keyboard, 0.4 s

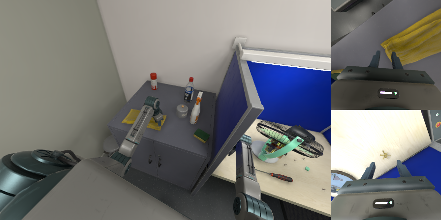R 435 813 396, -8 99 11, -82 0 -57, 62. L -54 659 548, 11 99 9, -59 0 81, 32. Camera 1635, 0 70 72, 100 0 0

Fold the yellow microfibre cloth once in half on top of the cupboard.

R> a1 f32 q6 L> a48 w12 q13
